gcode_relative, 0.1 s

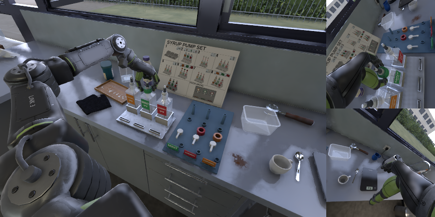R 585 -108 372, 0 0 -100, 100 0 0, 96, tips 15 -12 123, 21 106 124, 4 106 125, -13 107 122, -28 104 102. L 433 565 172, 0 1 -100, -88 48 0, 37, tips 16 -21 124, 24 -73 125, 6 -72 125, -10 -42 56, -22 -42 52. Base. Head 48 41. Camera 80 66 579, 50 56 -66, 74 -67 0

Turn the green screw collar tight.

T2 G91 G1 X0.0 Y-0.1 Z0.4 A0.0 B0.1 C9.2 S41.3
T2 M100 (thumb) 0.0 -1.8 0.0
T2 M100 (index) 0.0 2.2 0.0
T2 M100 (middle) -0.1 3.5 0.0
T2 M100 (little) 0.5 1.2 2.6
